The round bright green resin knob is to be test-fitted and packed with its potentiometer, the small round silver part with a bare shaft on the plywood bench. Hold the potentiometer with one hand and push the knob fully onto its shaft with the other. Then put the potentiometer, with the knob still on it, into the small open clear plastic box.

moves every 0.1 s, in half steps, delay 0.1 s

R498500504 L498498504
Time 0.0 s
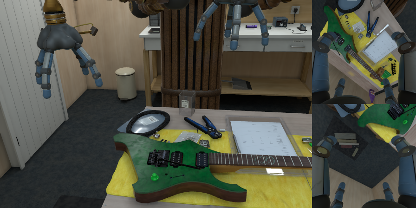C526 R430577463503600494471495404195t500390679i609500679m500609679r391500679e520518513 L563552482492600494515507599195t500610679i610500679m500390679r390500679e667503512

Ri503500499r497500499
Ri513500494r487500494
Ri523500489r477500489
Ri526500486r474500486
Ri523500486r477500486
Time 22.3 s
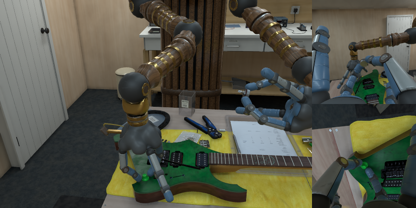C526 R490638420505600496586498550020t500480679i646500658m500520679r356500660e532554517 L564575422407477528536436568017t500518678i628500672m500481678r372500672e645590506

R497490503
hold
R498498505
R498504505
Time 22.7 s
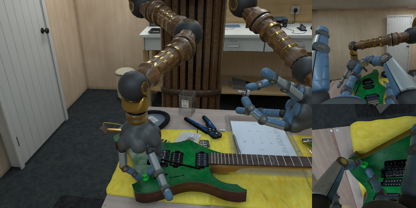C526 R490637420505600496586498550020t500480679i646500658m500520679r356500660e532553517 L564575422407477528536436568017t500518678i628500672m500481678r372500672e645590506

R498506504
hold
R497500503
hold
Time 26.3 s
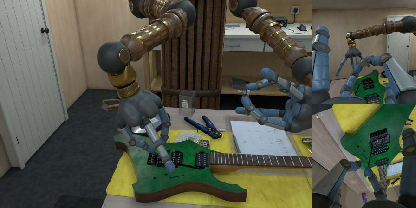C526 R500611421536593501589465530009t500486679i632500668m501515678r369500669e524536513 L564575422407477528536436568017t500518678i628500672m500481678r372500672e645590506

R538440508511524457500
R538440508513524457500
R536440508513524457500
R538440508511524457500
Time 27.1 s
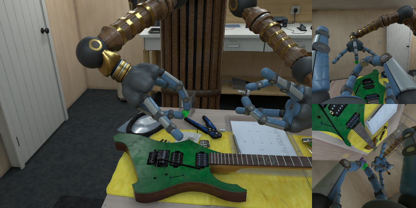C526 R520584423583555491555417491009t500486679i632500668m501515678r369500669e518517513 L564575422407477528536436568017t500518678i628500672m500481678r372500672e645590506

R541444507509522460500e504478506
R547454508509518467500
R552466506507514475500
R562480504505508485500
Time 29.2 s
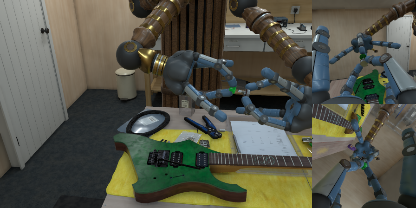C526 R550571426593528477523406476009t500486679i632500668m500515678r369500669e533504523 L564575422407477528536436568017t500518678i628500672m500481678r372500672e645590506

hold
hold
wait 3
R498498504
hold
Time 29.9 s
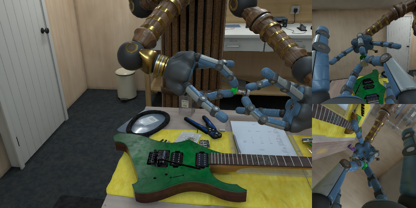C526 R551572426593528477523406476009t500486679i632500668m500515679r369500669e533504523 L564575422407477528536436568017t500518678i628500672m500481678r372500672e645590506

hold
R501496503
R503498503
R504500502
R504500502
R506500501
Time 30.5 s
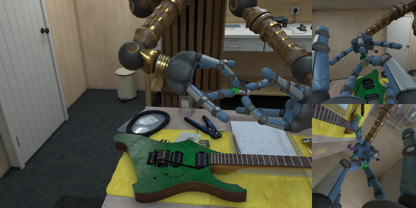C526 R552572426593528477523406476009t500486679i632500668m500515679r369500669e534504523 L564575422407477528536436568017t500518678i628500672m500481678r372500672e645590506

R508500501
R505500502
hold
hold
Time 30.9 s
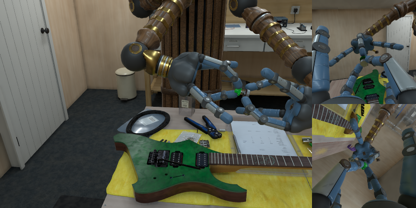C526 R553572425593528477523406476009t500486679i632500668m500515679r369500669e534505523 L564575422407477528536436568017t500518678i628500672m500481678r372500672e645590506

hold
hold
R503498503
R508500501
R511502501
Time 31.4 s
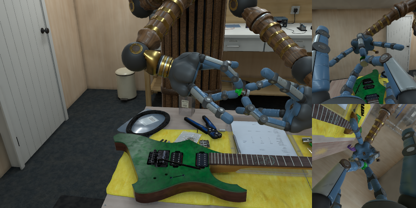C526 R554572425593528477523406476009t500486679i632500668m500515679r369500669e535505523 L564575422407477528536436568017t500518678i628500672m500481678r372500672e645590506

R511502501
R513502501i499500500m500495498
R513502501t500503498i498500501m500494497r501500501
R513502501t500504498i496500502r504500502
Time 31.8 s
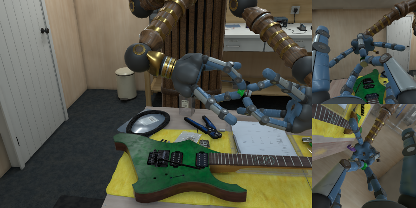C526 R556573425593528477523406476008t500487678i631500669m500515678r369500669e535505523 L565575422407477528536436568017t500517677i628500672m500481678r372500672e645590506

R513502501i494500503m500493497r506500504
R513502501t500505497i492500505m500492496r507500504
Ri493500504r508500505
Rt500504498m500493497r505500502
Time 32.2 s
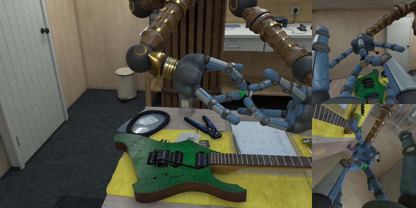C526 R557573424593528477523406476008t500487678i625500672m500515678r375500672e536505523 L565575421407477528536436568017t500517677i628500672m500481678r372500672e645590506

Ri499500501r502500501
Ri501500499r499500499
R514502502
R517504501
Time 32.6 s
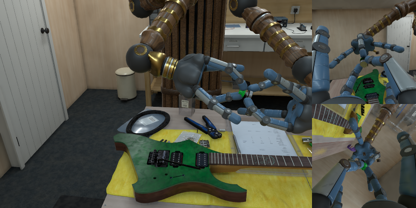C526 R557573424593528477523406476008t500487678i622500673m500514678r378500674e536505523 L565575421407477528536436568016t500517677i628500672m500481678r372500672e645590506

Ri502500499r498500499
hold
hold
R505498504
R497496507
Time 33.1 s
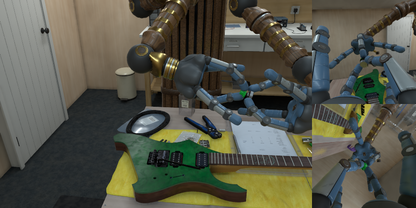C526 R557573424593528477523406476008t500487678i625500672m500514678r376500673e536506523 L565575421407477528536436568016t500517677i628500672m500481678r372500672e645590506

R492496507
R491496505
R494496504t500506497i498500501m500492496r501500501
Ri495500503r504500502
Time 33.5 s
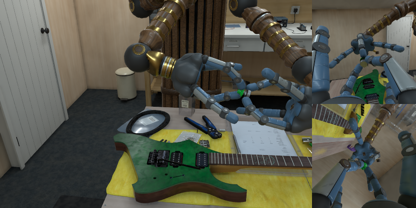C526 R555573425593528477523406476008t500486678i625500672m500514678r376500673e535505523 L564575422407477528536436568017t500517677i628500672m500481678r372500672e645590506

Ri494500503r506500503
Ri494500503
Ri495500502r505500502
R496498505
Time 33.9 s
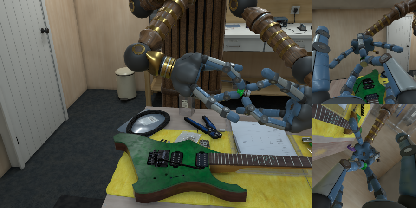C526 R555573425593528477523406476008t500487678i619500676m500514678r381500676e535505523 L564575422407477528536436568017t500517677i628500672m500481678r372500672e645590506

R494496504
R492496503
hold
R494498504
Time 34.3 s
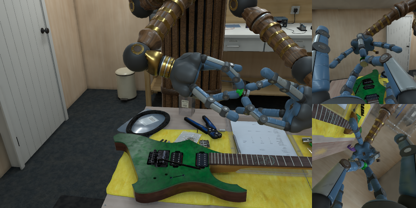C526 R555572425593528477523406476008t500487678i616500676m500515679r384500676e535505523 L563575422407477528536436568017t500517677i628500672m500481678r372500672e645590506

hold
hold
Rt500505498i499500501m500491495r501500501
Rt500504498m500493496
Rt500501499i499500500m500498499r501500500
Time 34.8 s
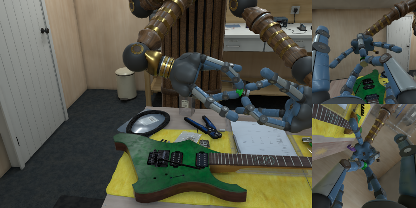C526 R554572425593528477523406476008t500487679i616500677m500515679r384500677e535505523 L563575422407477528536436568017t500517677i628500672m500481678r372500672e645590506

Rt500500499i500500499m500501500r500500499
Rt500499500i501500499m500501500r499500499
Rt500498500m500502500
Rt500497500m500502500
Rt500494500i506500498m500506500r494500498
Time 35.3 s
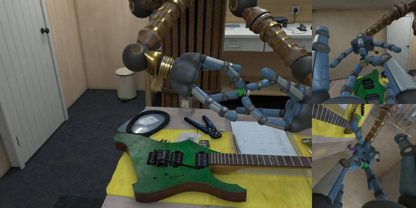C526 R554572425593528477523406476012t500485679i616500676m500517679r384500676e535505523 L564575422407477528536436568017t500517677i628500672m500481678r372500672e645590506

Rt500492500i514500493m500508500r483500491
Rt500493500i517500490r480500488
Ri516500490m500504500r481500488
Ri514500490r486500490
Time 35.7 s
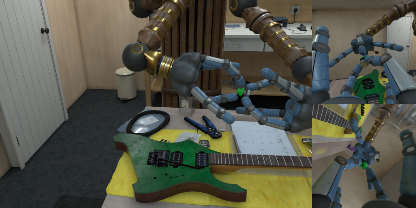C526 R554572425593528477523406476028t500476678i632500667m500524679r364500666e535505523 L564575422407477528536436568017t500517677i628500672m500481678r372500672e645590506

Ri510500493r491500493
Ri509500493r496500496
Rr495500496
hold
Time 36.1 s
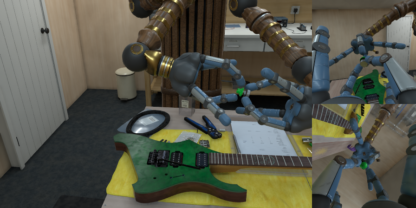C526 R554572425593528477523406476029t500476678i644500659m500525679r359500662e535505523 L564575422407477528536436568017t500517677i628500672m500481678r372500672e645590506

R491494505r495500496
R481492507i501500499r496500496
R467488509r498500498
R456486511e480508486
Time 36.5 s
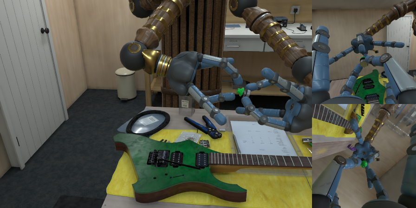C526 R552572426593528477523406476029t500476678i645500658m500525679r355500658e534504523 L564575422407477528536436568017t500517677i628500672m500481678r372500672e645590506

R439484508e471510482
R427486506
R408486504499500502500 Lt500491496m500517491
R395486509500504504500
